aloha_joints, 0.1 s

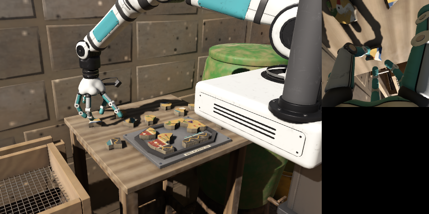R joints -21 67 60 0 53 -83, 699 251 50, 0 0 -100, -25 97 0, 52, tips 0 -34 146, 113 -37 129, 20 27 146, -20 27 147, -112 -36 129. Torso joints 790. Base. Camera -282 618 488, 76 -53 -37, -57 -82 1
[-0.373, 1.172, 1.054, -0.001, 0.916, -1.452, 0.33, 0.000, -0.034, 0.146, 0.113, -0.037, 0.129, 0.020, 0.027, 0.146, -0.020, 0.027, 0.147, -0.112, -0.036, 0.129, 0.790, 0.000, 0.000, 0.000]

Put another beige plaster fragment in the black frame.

[-0.373, 1.181, 1.050, -0.001, 0.910, -1.451, 0.33, 0.000, -0.033, 0.146, 0.112, -0.037, 0.129, 0.020, 0.027, 0.146, -0.020, 0.027, 0.147, -0.112, -0.036, 0.130, 0.790, 0.000, 0.000, 0.000]
